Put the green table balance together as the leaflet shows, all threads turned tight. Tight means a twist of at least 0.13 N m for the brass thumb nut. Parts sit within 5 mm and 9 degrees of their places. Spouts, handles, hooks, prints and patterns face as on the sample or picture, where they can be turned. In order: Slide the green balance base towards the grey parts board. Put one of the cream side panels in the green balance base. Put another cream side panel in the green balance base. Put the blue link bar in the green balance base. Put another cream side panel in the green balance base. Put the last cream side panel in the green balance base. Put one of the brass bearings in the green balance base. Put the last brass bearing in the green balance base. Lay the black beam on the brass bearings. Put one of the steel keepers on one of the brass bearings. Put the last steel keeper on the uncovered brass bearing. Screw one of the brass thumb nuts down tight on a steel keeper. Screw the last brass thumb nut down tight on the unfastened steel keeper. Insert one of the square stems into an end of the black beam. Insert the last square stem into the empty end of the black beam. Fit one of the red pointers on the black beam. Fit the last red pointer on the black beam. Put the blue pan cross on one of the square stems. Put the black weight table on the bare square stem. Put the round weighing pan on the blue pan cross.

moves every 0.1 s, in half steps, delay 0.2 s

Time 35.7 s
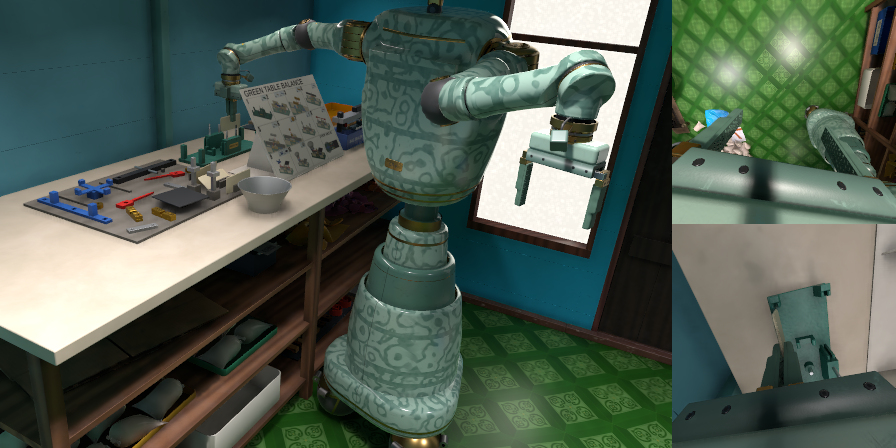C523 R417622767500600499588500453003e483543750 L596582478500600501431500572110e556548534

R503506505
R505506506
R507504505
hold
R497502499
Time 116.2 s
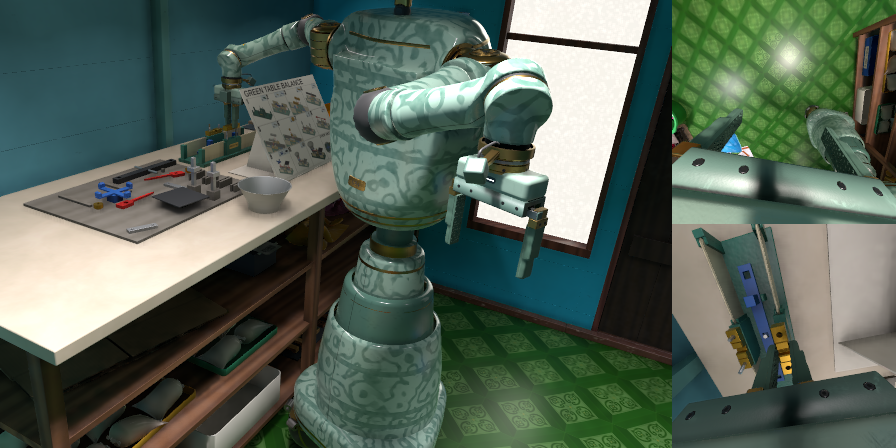C523 R422620738498600499588501452017e487537720 L557582432500600501437500578110e522548492

R502510499
R502510499
R500508500
R500510500
R500510500e500512500
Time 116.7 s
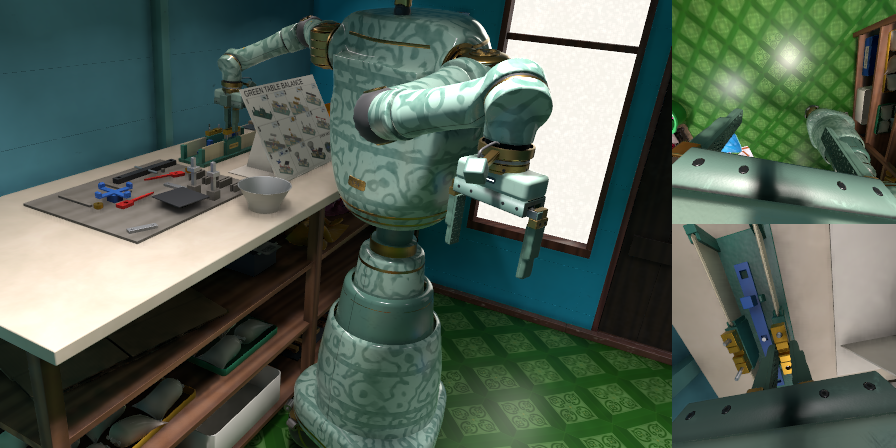C523 R422623738498600499588501452017e486538719 L557582432500600501437500578110e522548492

R500510500
R500510500
R502510499
R500510500500500500510
R500506500
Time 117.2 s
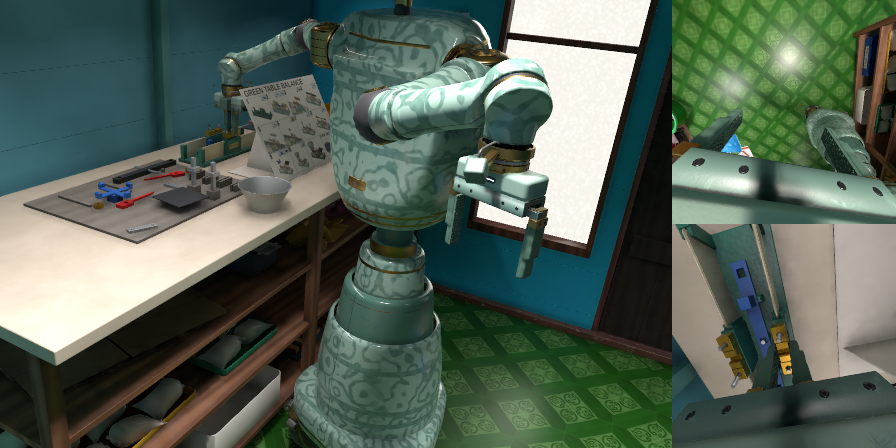C523 R422626738498600498588501452017e486540719 L557582432500600501437500578110e522548492

hold
hold
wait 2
R503492501
R500482500
R500468500
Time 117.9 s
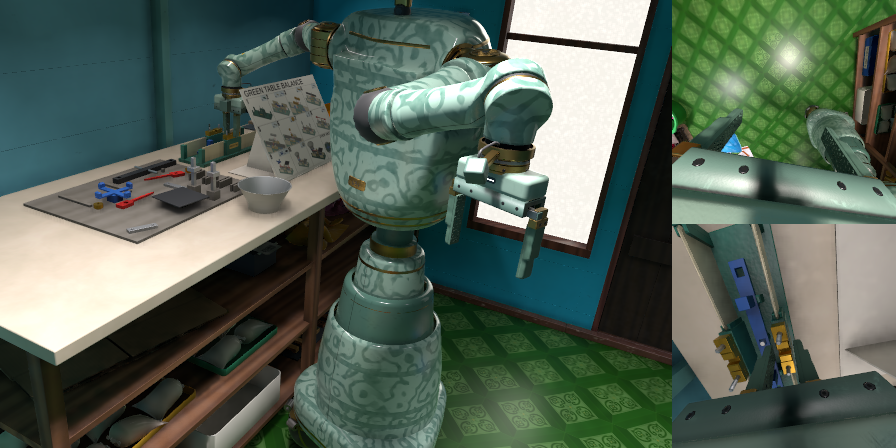C523 R422628738498600498588501452027e485541719 L557582432500600501437500578110e522548492

R498456497
R489454486
R478462471
R461482451e476498495
R447500434e463510492
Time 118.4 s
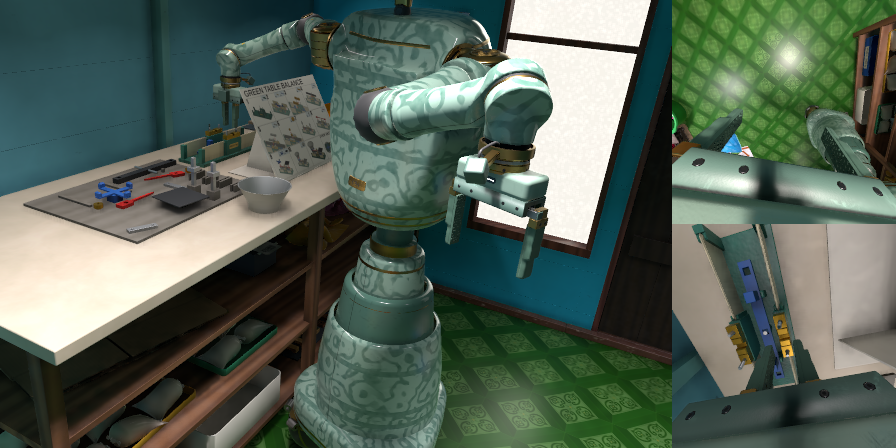C523 R420618736498600499588501452027e486536720 L557582432500600500437500578110e522548492

R433514419498498501500
R429520412498498501512
R426524407
R429524407500498500500
R429526407e422516463
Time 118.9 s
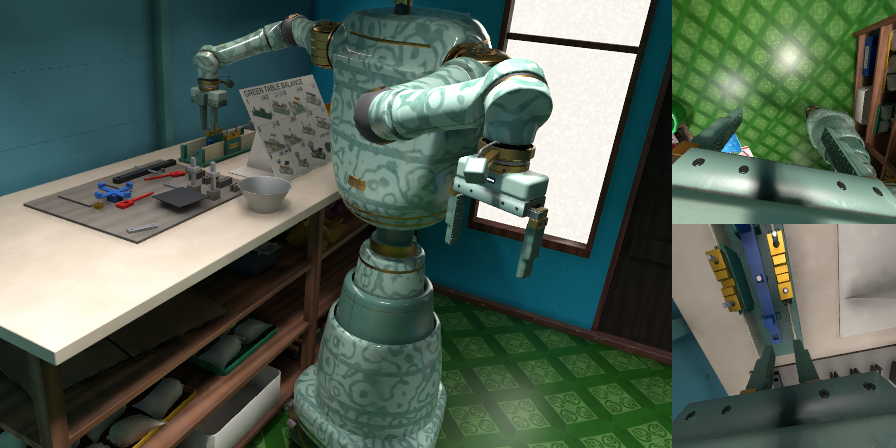C523 R407619719498600498588501453027e475537717 L557582432500600501437500578110e522548492

R429524407e420518455
R427524408
R427524408500498500500
R427524408
R428524410
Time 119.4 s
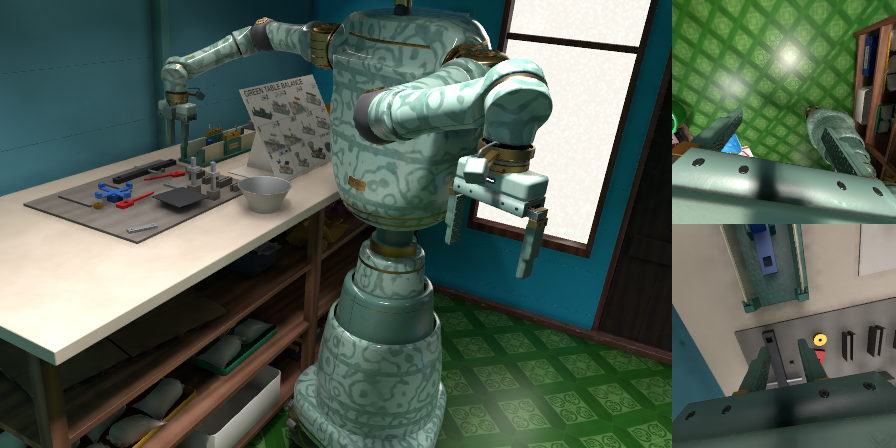C523 R386626692499600498589500454039e454541705 L557582432500600501437500578110e522548492

R437520417499498503500
R446518429e447514427
R461512451
R474506469
R490504487
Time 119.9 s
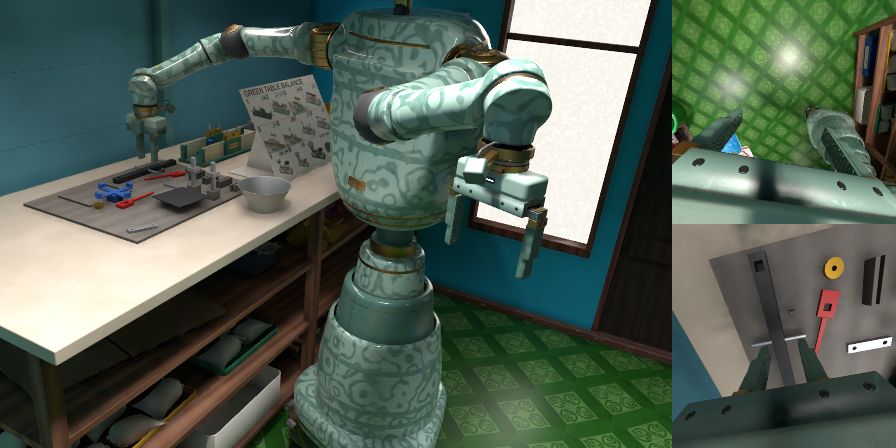C523 R371632672499600497589500455039e436545685 L556582432501600501437500578110e522548492

hold
hold
hold
hold
R499506503
R499514505501502497500
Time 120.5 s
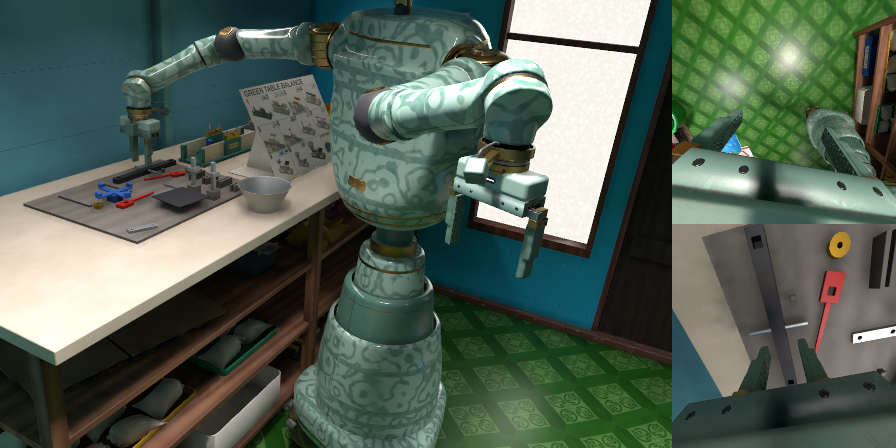C523 R368633668498600497589500455039e433546680 L557582432500600501437500578110e522548492

R500526507501504497500
R500534507
R499530505500502500500
R499518503
R500508500
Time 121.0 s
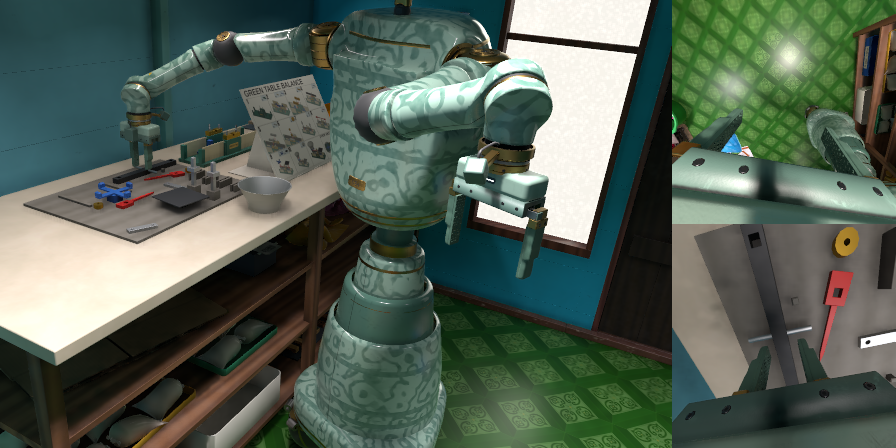C523 R367638669500600498588499453039e431550677 L557582432500600501437500578110e522548492

hold
hold
R500498500500500500461
hold
hold
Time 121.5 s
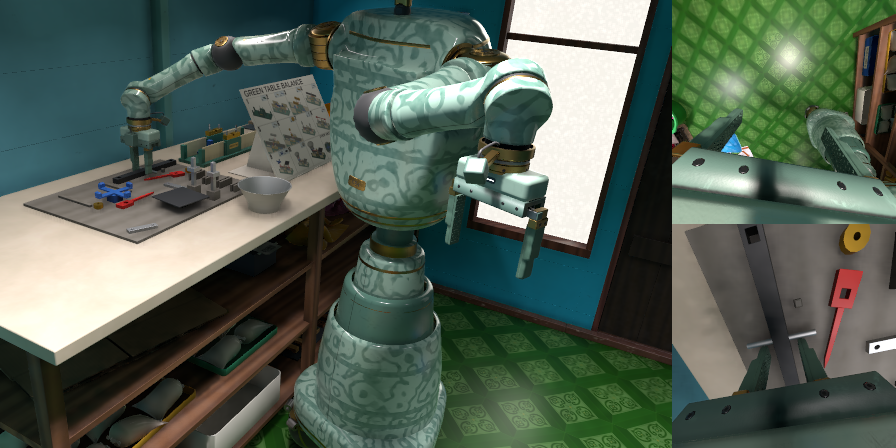C523 R367641670500600498588499453039e431552675 L557582432500600501437500578110e522548492

hold
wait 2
R502492499
R503480501
R504458507
R509440515
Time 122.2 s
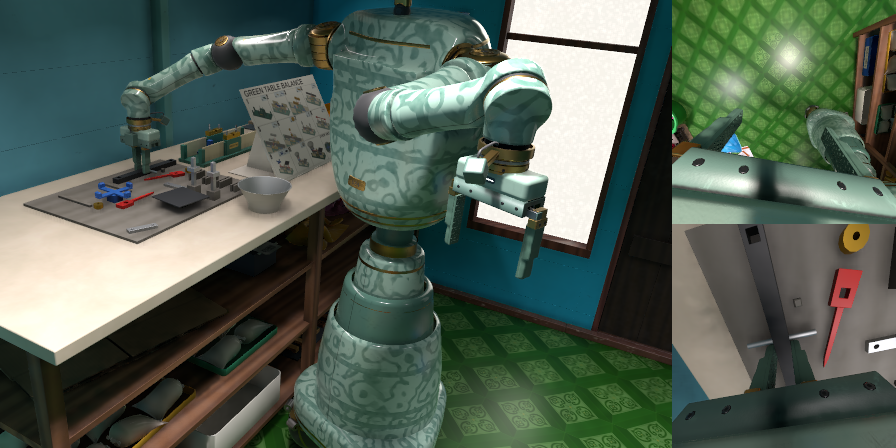C523 R367640669500600497588499453021e431552675 L556582432501600501437500578110e522548492

R520424530
R532418546
R545424568500502500500
R556436583502502499500
R564448597
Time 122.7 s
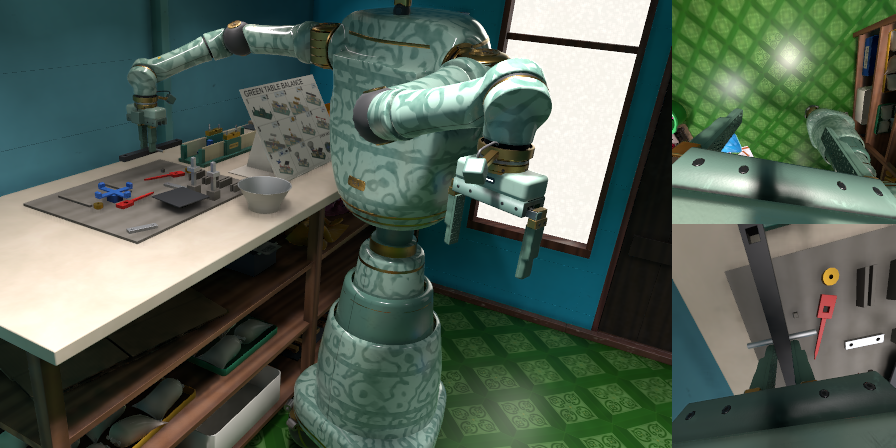C523 R372624677500600498588499453021e437543688 L556582432501600501437500578110e522548492

R569458601
R570466603
R570472603e576506553
R570480605502502499500e572508543
R570488605e567504535
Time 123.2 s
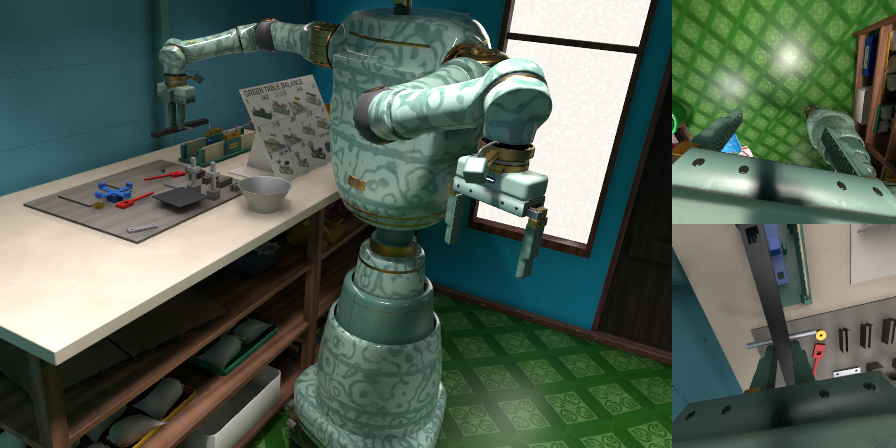C523 R388613702499600499588500453021e457541707 L556582433500600501437500578110e522548492

R572494609e564500529
R571500604e555498523
R561510587e540502516
R549520571503500498500e528506509
R529528545
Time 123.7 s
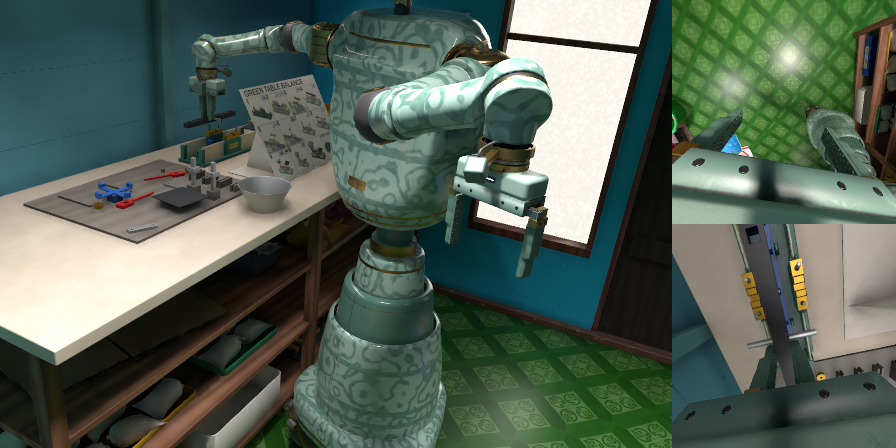C523 R404612727499600499588500452021e475542716 L557582433500600500437500578110e522548492

R517530525
R508524509
R504516502
hold
R500498500
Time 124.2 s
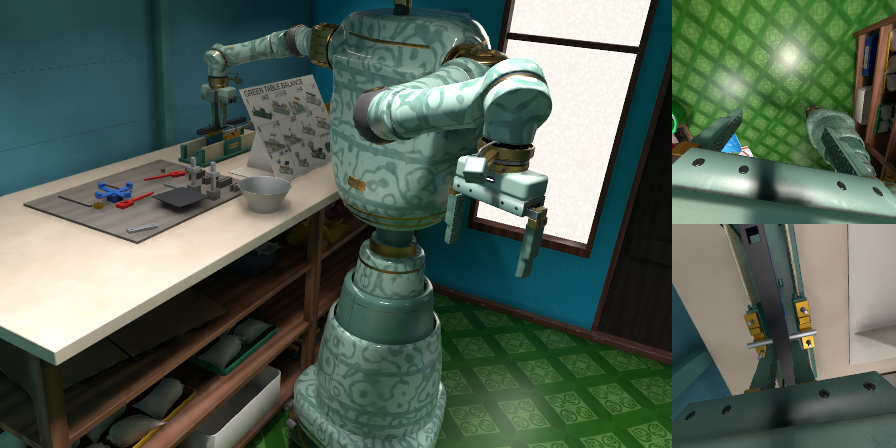C523 R412621738500600500588500452021e478545717 L556582433500600500437500578110e522548492

hold
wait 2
R502498499
R502502499498500501500
R502504499
R503504501
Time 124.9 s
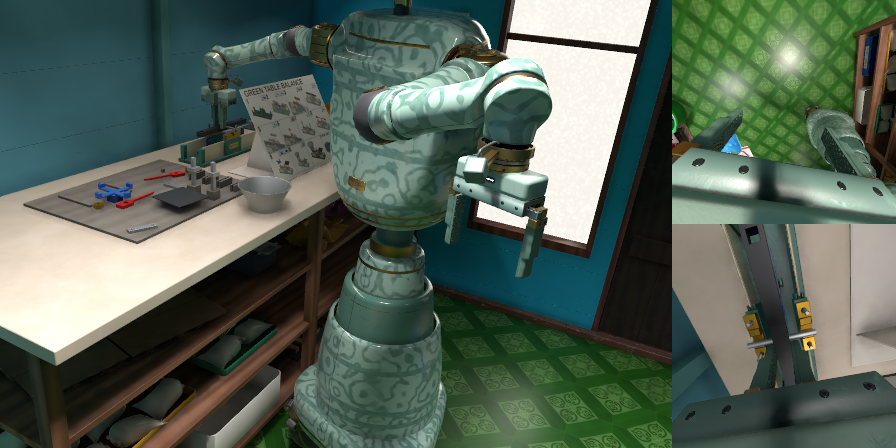C523 R412622738500600500588500452021e478545717 L557582433500600500437500578110e522548492

R503506501500500500500
R500506500
R500506500
R502508499
R503508501
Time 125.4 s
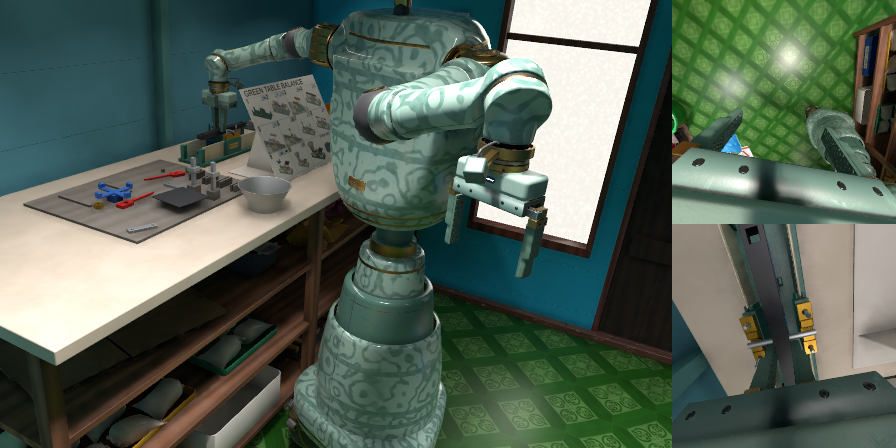C523 R412624738499600499588500452021e477546717 L557582433500600501437500578110e522548492

R501506502
R500508500501500502510
hold
R502498499500500500500
hold
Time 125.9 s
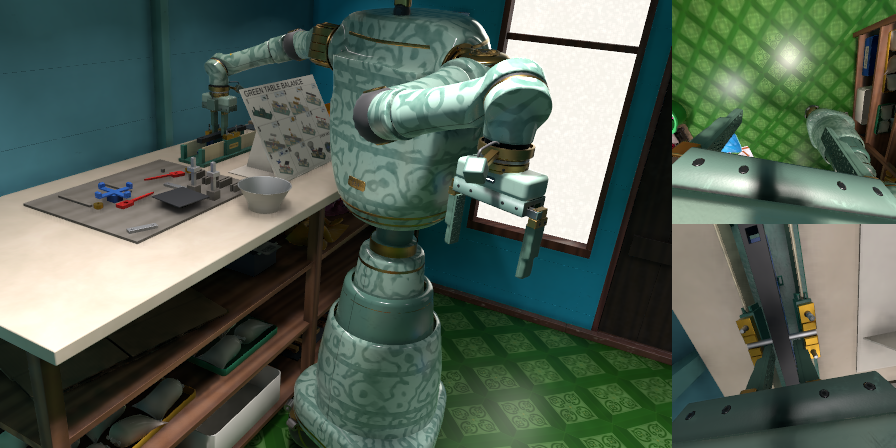C523 R412627738499600499588501452031e477548717 L557582432500600501437500578110e522548492

hold
hold
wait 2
R501492502
R500482500
R500468500
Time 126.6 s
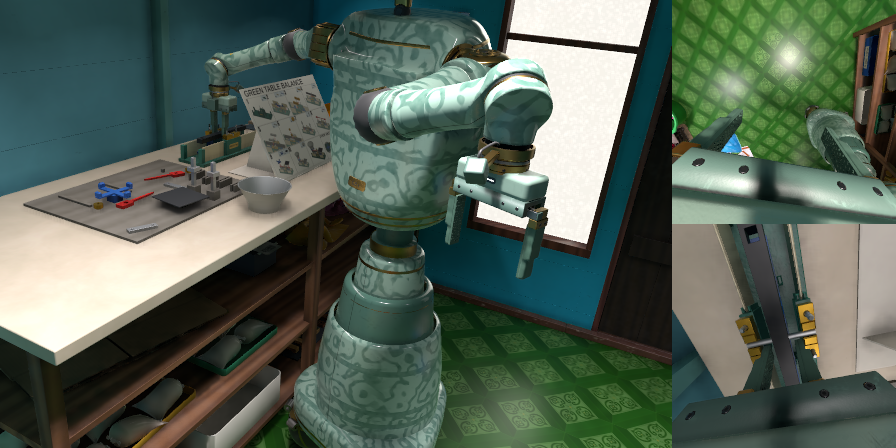C523 R412627738499600499588500452031e477547717 L557582432500600501437500578110e522548492

R501458497500498500500
R499454482500490500500
R494460462500482500500
R489476434499470498500e504492502
R485496411499456498500
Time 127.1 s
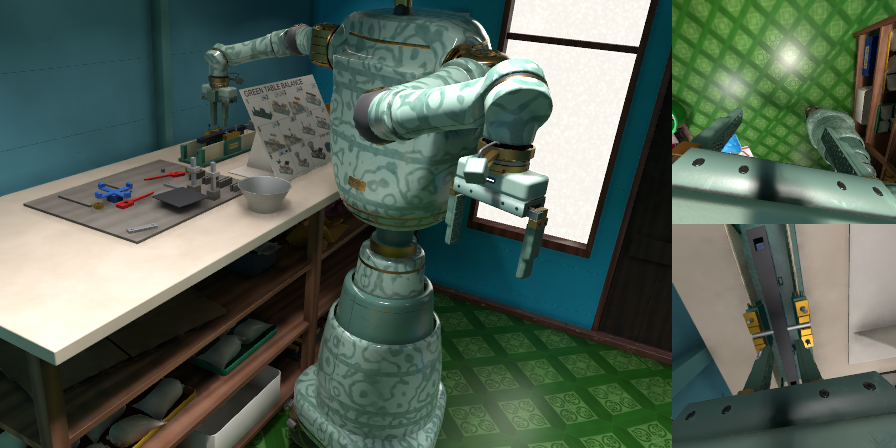C523 R412619737499600499589501455031e479543718 L557582432500600500437500578110e522548492

R481514393499446498500
R481524381500440500504
R480528377500440500500
R480528377499438498500e455504483
R479530375499438498500e442508476
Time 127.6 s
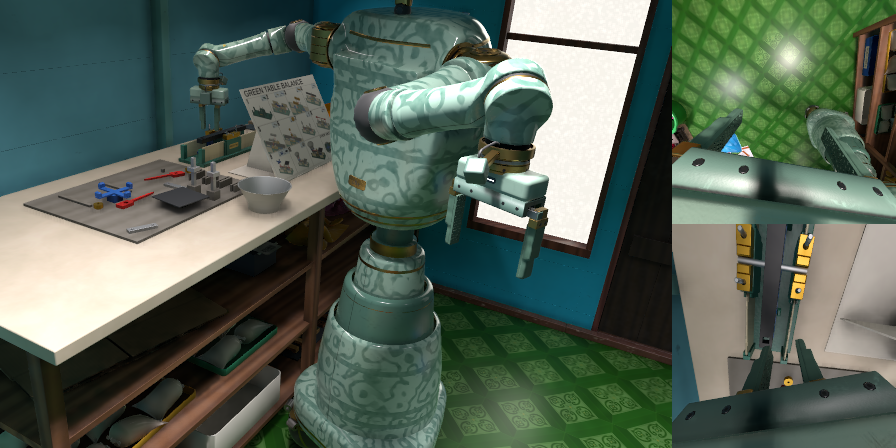C523 R408618717500600499599500488033e477541717 L557582432501600500437500578110e522548492

R478528376499440498500e437506472
R479528375498440501500
R481528378498438501500
R481530378500438500500
R481530381500442500500
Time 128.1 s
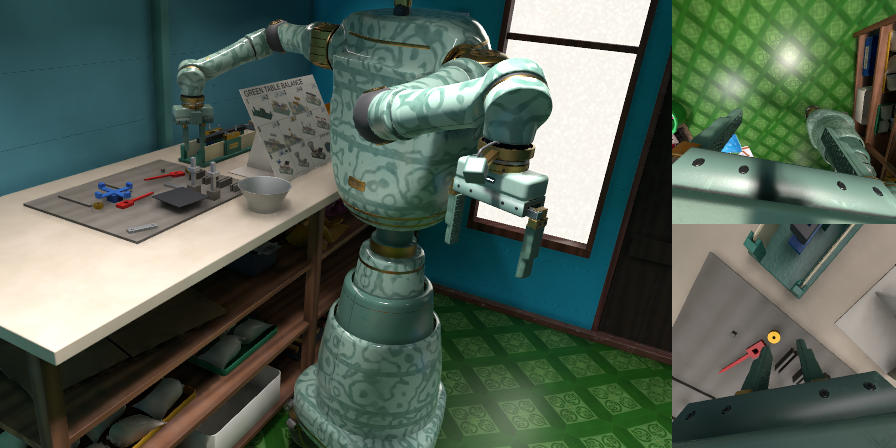C523 R403625684501600500591500542035e462542710 L556582432500600500437500578110e522548492

R481528390500446500500
R484526407499454498500
R489520434497468499500
R493514460498480501500
R497506483
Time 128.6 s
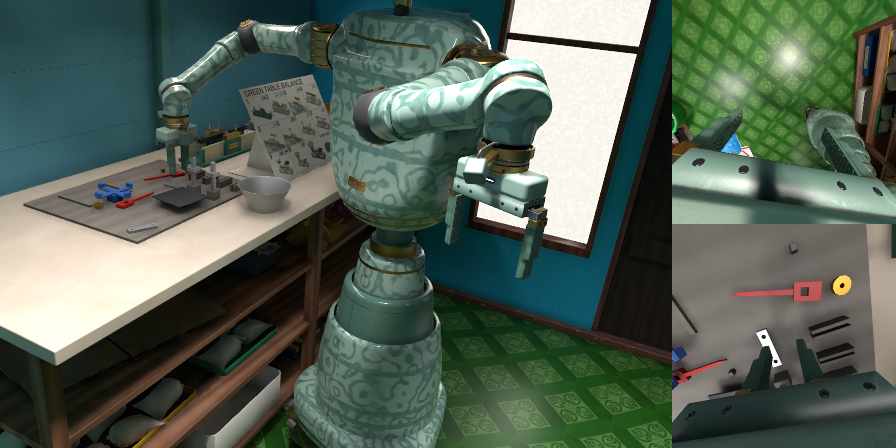C523 R398634651501600501554499584035e443543695 L557582432501600501437500578110e522548492

hold
R500498500500500500500
hold
R500500500
R501506502498500501500
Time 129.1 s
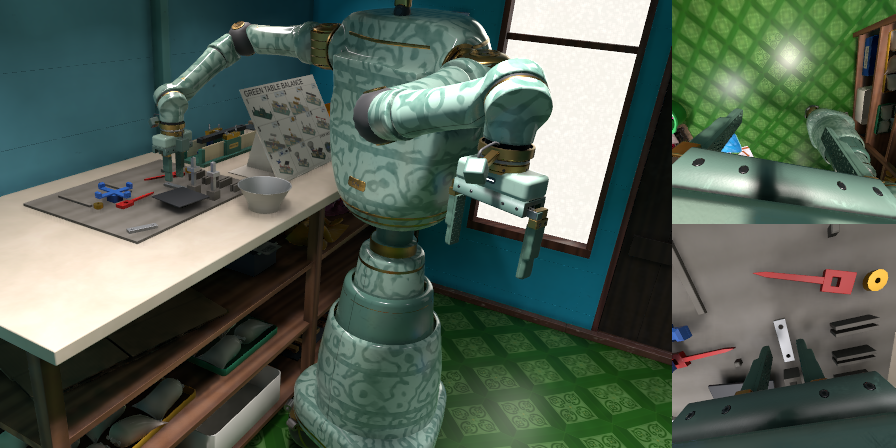C523 R397636646500600500546500589035e439543691 L557582432500600501437500578110e522548492

R502512503
R502522503497498499500
R502528503497498499500
R501524502
R501516502498500501500
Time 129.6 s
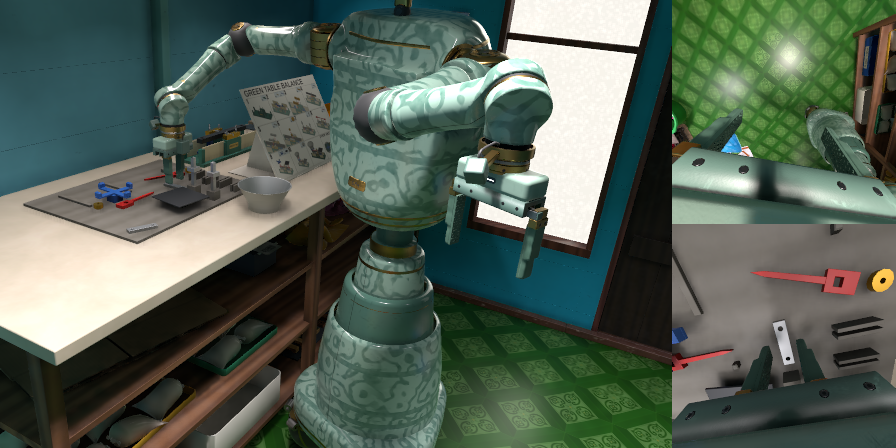C523 R397638646500600499546501589035e439544690 L557582432500600501437500578110e522548492

hold
hold
hold
R500498500500500500465
hold
hold
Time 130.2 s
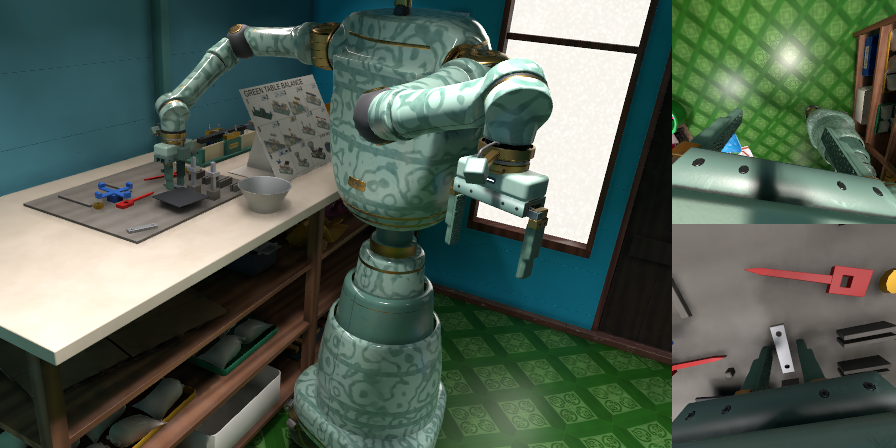C523 R397642647500600498545502589035e438545689 L557582432500600501437500578110e522548492

hold
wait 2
R502492499
R502482499
R500464500
R498450501
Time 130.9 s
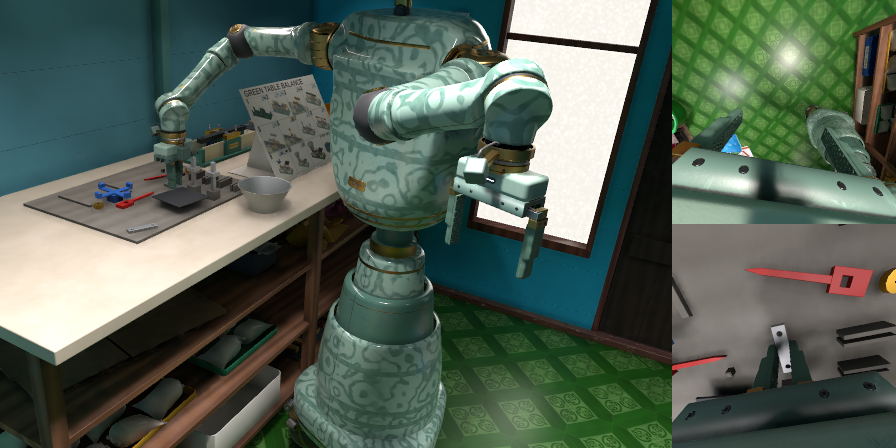C523 R397642647500600498545502589016e438545690 L557582432500600501437500578110e522548492

R500436500
R501428502500502500500
R502428511500506500500
R503436524500510500500
R504450549500522500500
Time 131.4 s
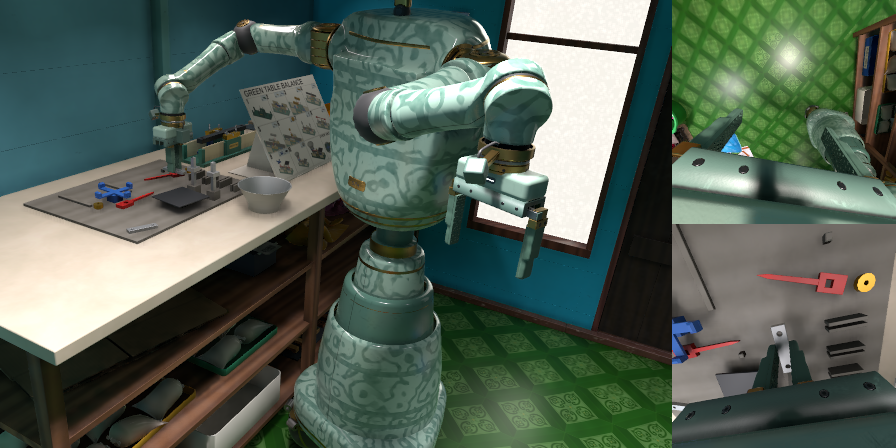C523 R397628647500600498546502589016e443542695 L557582432500600501437500578110e522548492

R507466575502536499500
R511480601502548499500e559508549 Le500498500
R512488618502554499500e568514548
R512492626500556500500
R512494630502558499500
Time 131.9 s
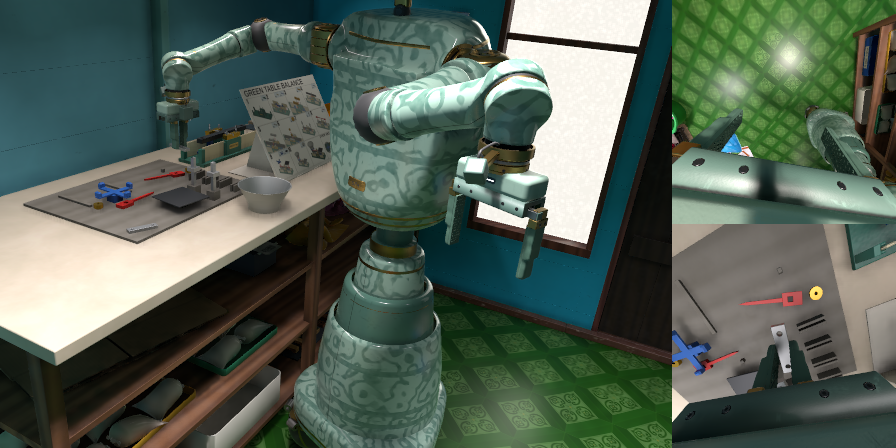C523 R398616662500600498566502575016e454541705 L557582432500600501437500578110e522548492

R513494627503560501500
R514492629503560501500
R514492629503558501500e539508519
R511492628502558499500e530510512
R512494626502558499500e517504506
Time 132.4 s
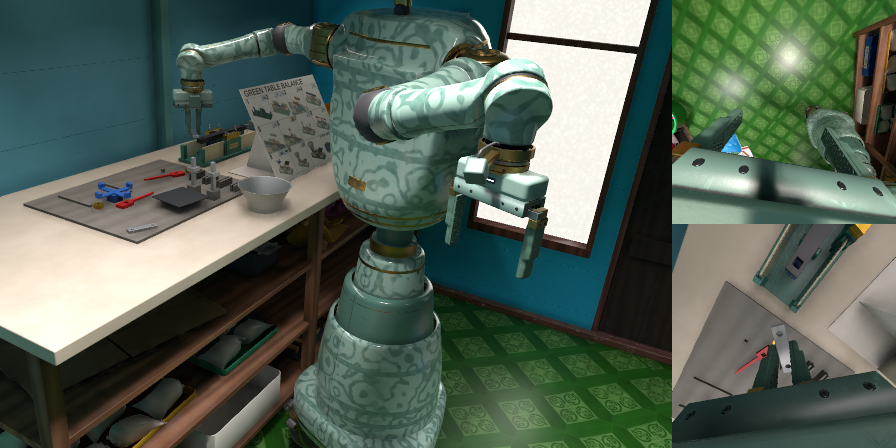C523 R401615695499600499595501531016e470543714 L557582432500600501437500578110e522547492

R513494627503558501500e508502505
R512494626503558501500e496502500
R509498618503554501500e485504495
R508504600503546501500e475506489 Le500500500
R505508576504534500500e474510488
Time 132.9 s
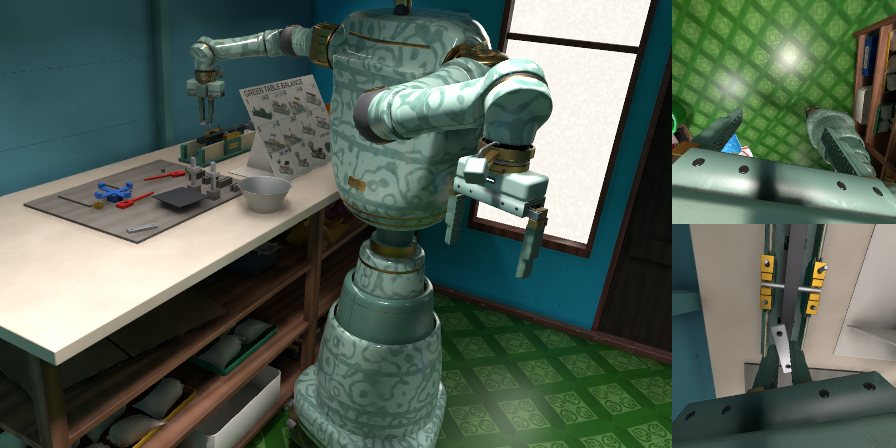C523 R404614728500600499598500479016e474545716 L557582432500600501437500578110e522547492

R503508547503522501500e476506491
R500508523503510501500
hold
R498500501
hold
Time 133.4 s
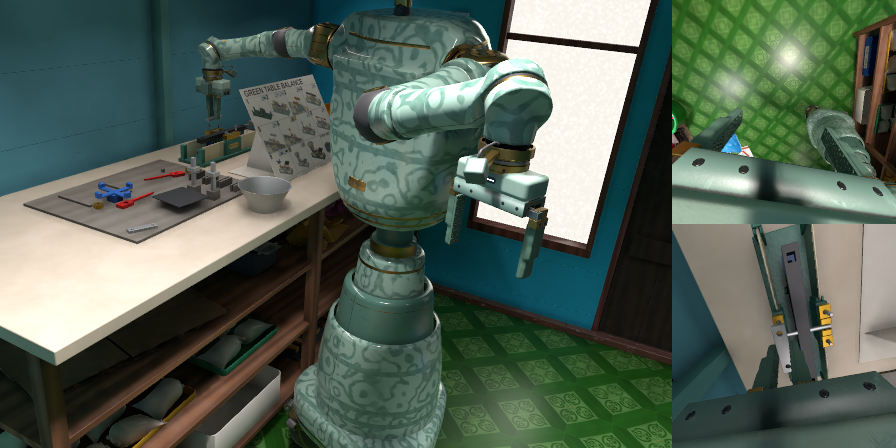C523 R406616746500600500588500452016e469547714 L557582432500600501437500578110e522548492

hold
R500500500
R501504502498500501500
R501506502497500502500
R501508502497500502500
R501510502
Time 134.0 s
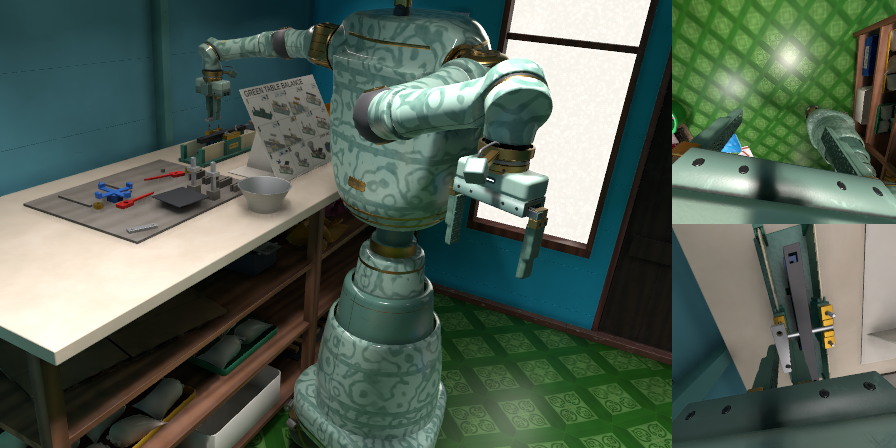C523 R406617746500600500588500452016e468547713 L557582432500600501437500578110e522547492

R501510502
R500510500
R502510499
R502510499
R501510502
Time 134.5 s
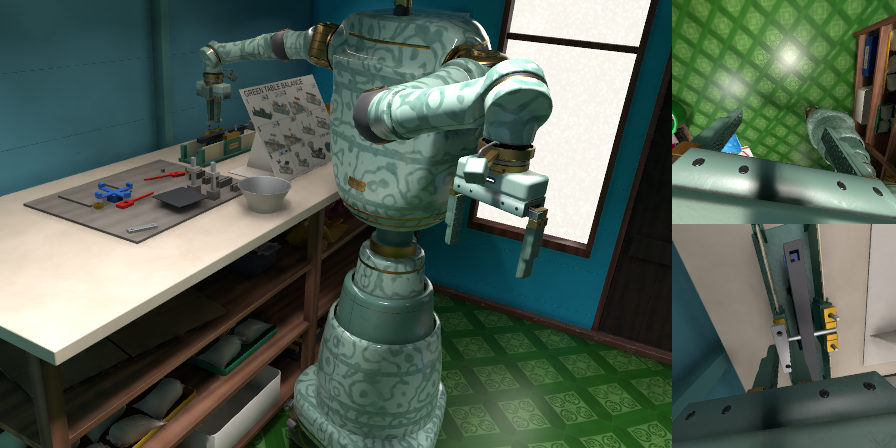C523 R406620747499600498588500452016e468548713 L557582432500600501437500578110e522547492

R501510502
R500510500
R500510500
R500510500
R501510502
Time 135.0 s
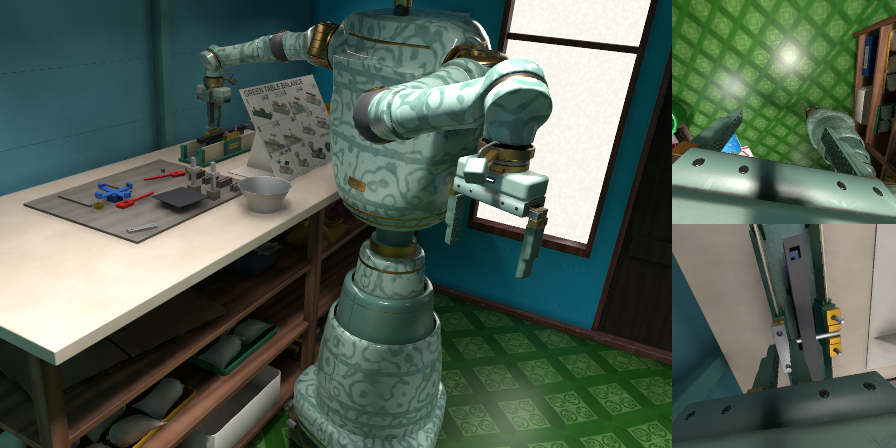C523 R406623747499600498588500452016e467549712 L557582432500600501437500578110e522547492

R503510501498500501510
hold
hold
hold
hold
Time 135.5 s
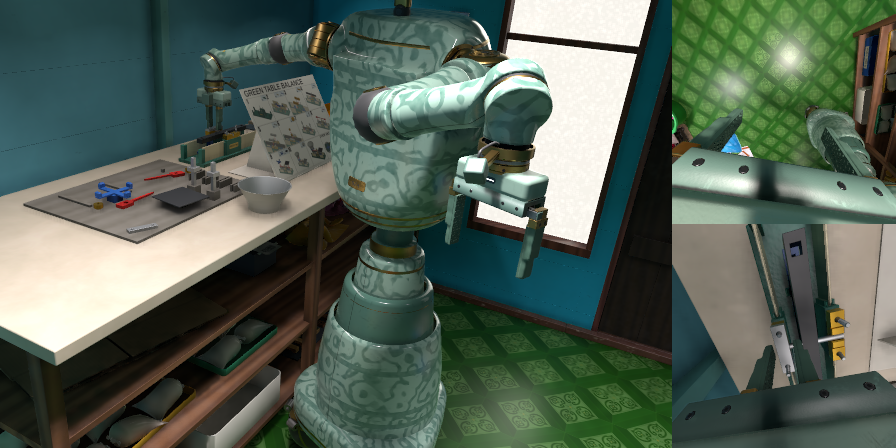C523 R406625747498600497588500452026e466550712 L557582432500600501437500578110e522547492

hold
R500492500
R500482500
R500470500
R501462495
R499462479500502500500
R497464460e527490514
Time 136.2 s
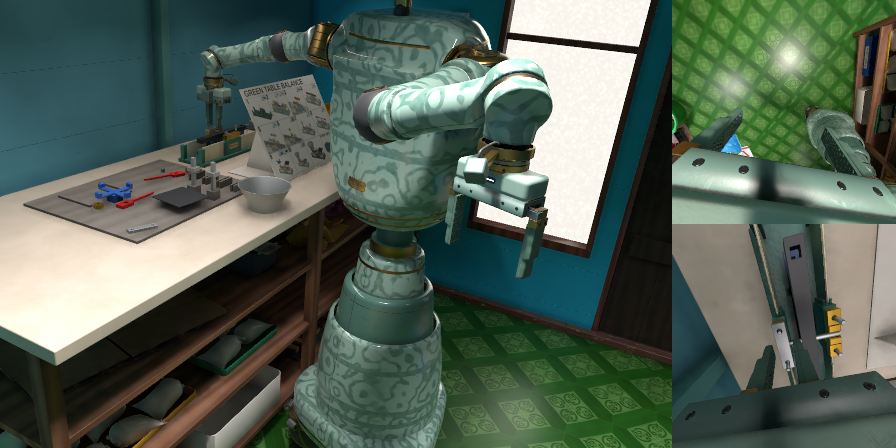C523 R406622747498600497588500452026e467549713 L557582432500600501437500578110e522548492

R496474430500504500500e537496515
R492484405500506500500e533498513
R494492387502508499500e521500508
R491496375500510500508e512500505
R490498369500510500500e496504498
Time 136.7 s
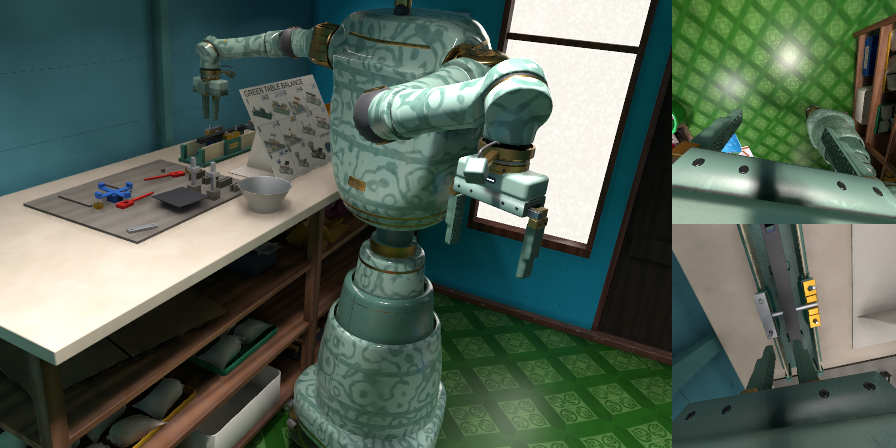C523 R405614736498600498587501450026e475546716 L557582432500600500437500578110e522548492

R492500370500508500500e485504495
R491498368498508501500e476502491
R491498368497508499500e463504485
R491498368499508498500
R490498369500508500500
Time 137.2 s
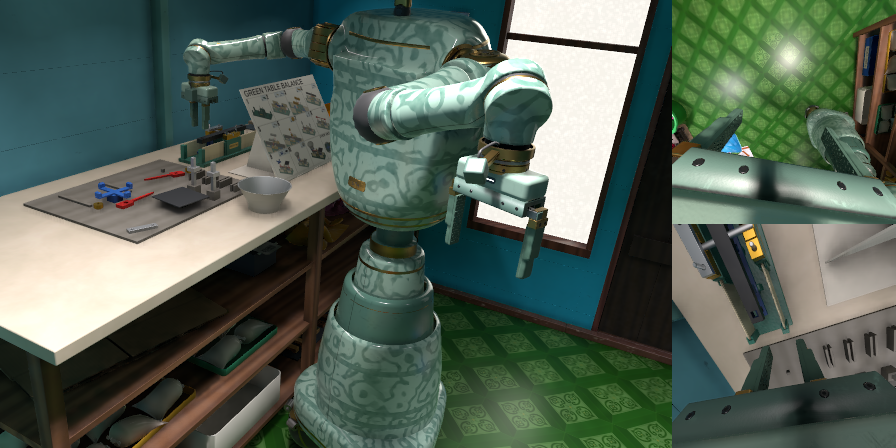C523 R403613704498600500583501444034e474546716 L557582432500600500437500578110e522548492

R491498371500508500500
R491496371498510501500
R491498368498510501500
R492500370497508499500
R492506372499508498500
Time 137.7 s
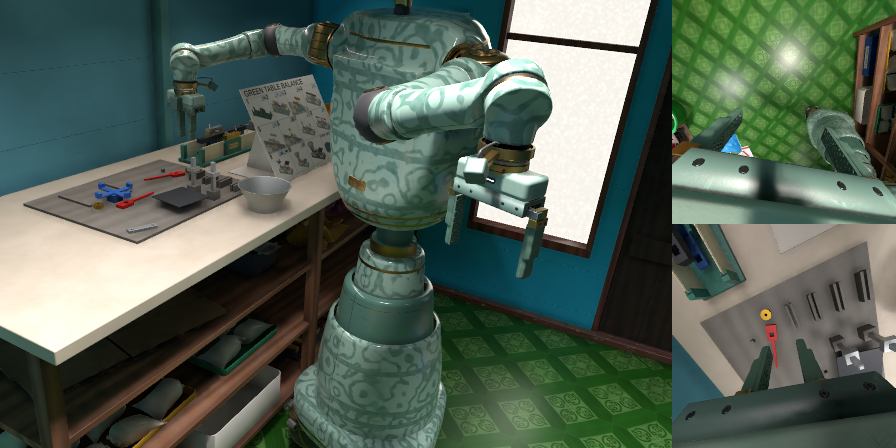C523 R401612666499600500578501437034e459544708 L557582432501600501437500578110e522548492

R490514373500508500500
R490524373500508500500
R493534374498508501500e426482400
R493540379498508501500e437490393
R490540378498508501500
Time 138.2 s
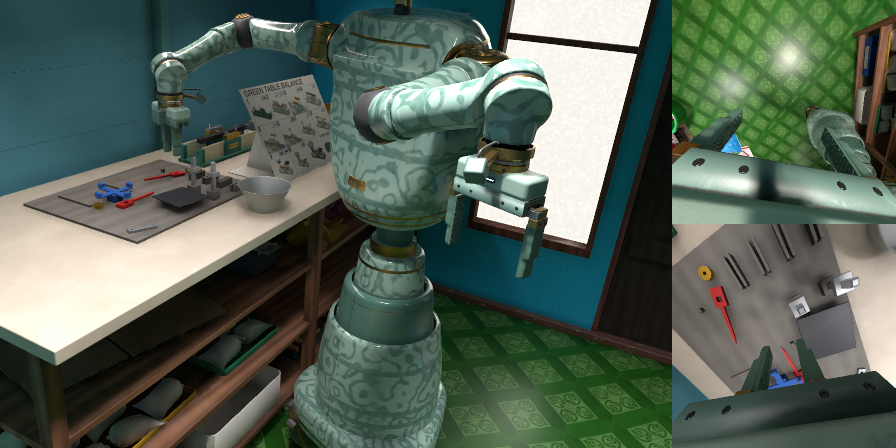C523 R399615633500600501572501431034e438538689 L557582432501600500437500578110e522547492

R492542377498508501500
R492544377498508501500
R491544375498508501500
R491544380498506501500
R493538390498506501500
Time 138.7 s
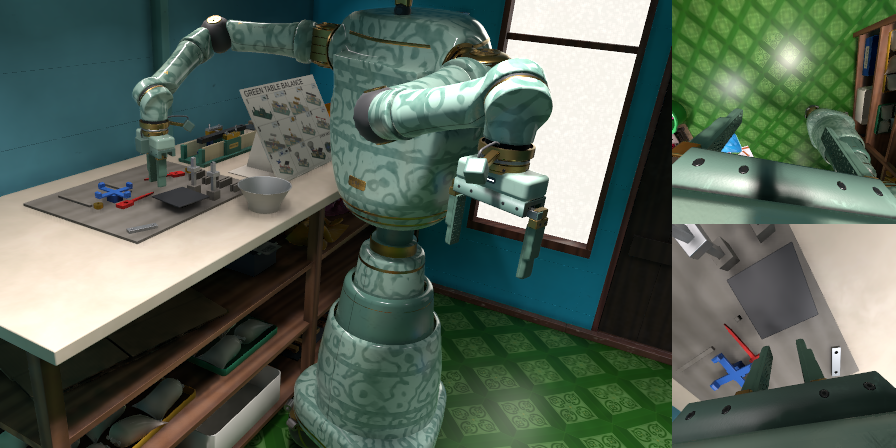C523 R397625604500600501568500426034e424539660 L557582432501600500437500578110e522548492

R493532406498506501500
R494522431499504503500
R495514456
R496506481498502501500
hold
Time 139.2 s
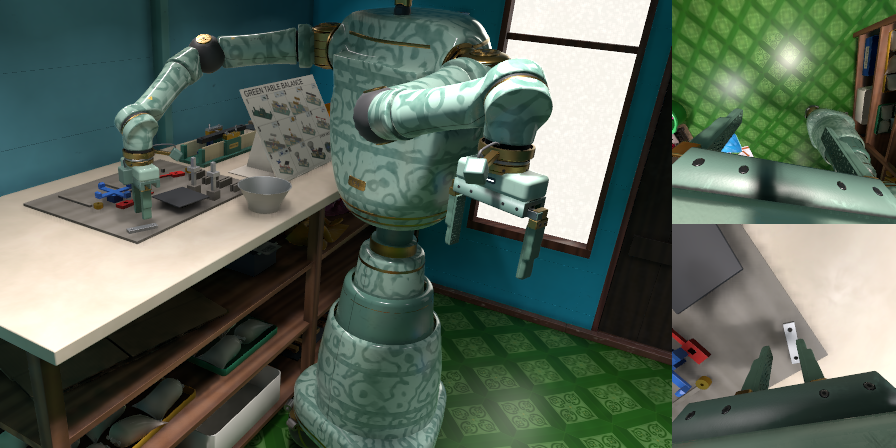C523 R396635576501600501563500422034e424548633 L557582432501600500437500578110e522547492

hold
R500498500
hold
R502504499
R503512501
R504522502497500499500
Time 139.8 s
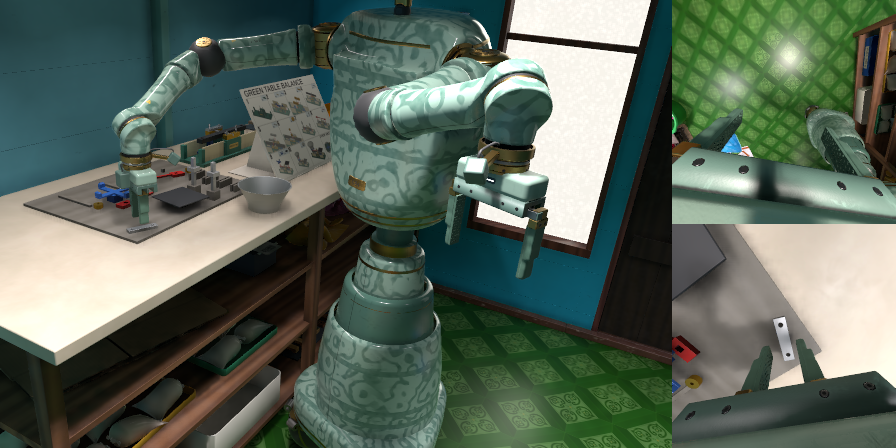C523 R395636572500600500562500422034e424549630 L557582432500600501437500578110e522547492

R504528502
R504524502
R503514501
R501508502
hold
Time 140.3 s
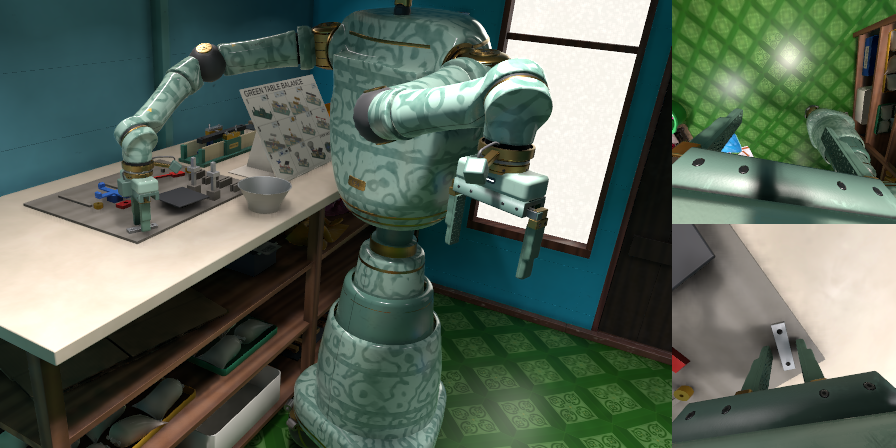C523 R396641573501600499562499422034e425553630 L557582432500600501437500578110e522547492

hold
R500498500500498500466
hold
hold
hold
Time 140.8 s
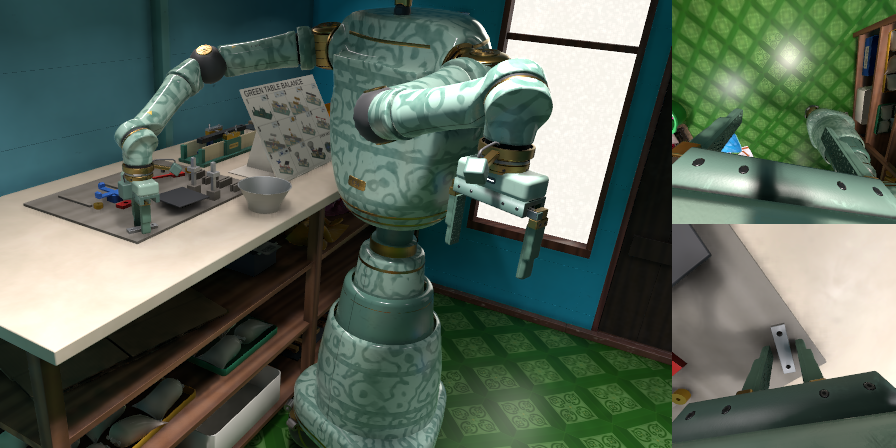C523 R396642573501600499563499422019e425553630 L557582432500600501437500578110e522547492

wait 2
R501492502
R502484503
R504472514
R506464529
R508454553500496500500
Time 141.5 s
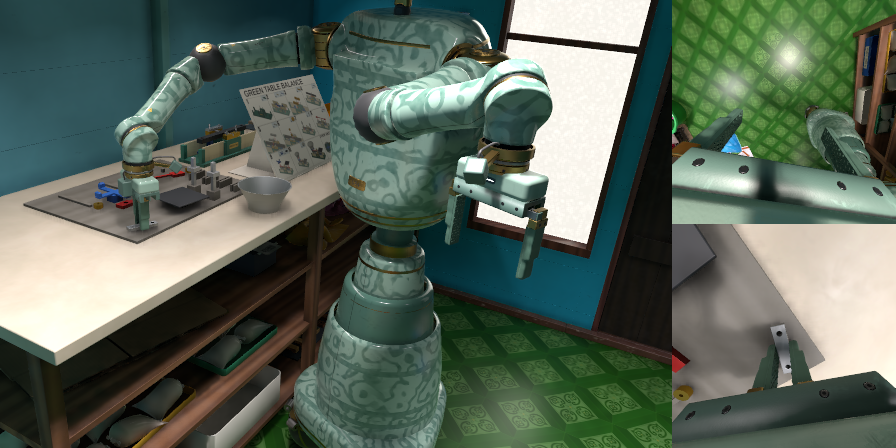C523 R396641573501600499563499422016e425552630 L557582432500600501437500578110e522547492

R512448579500494500500
R516446597500494500500
R519446610501494497500
R519448614501492497500
R519448614502492499500
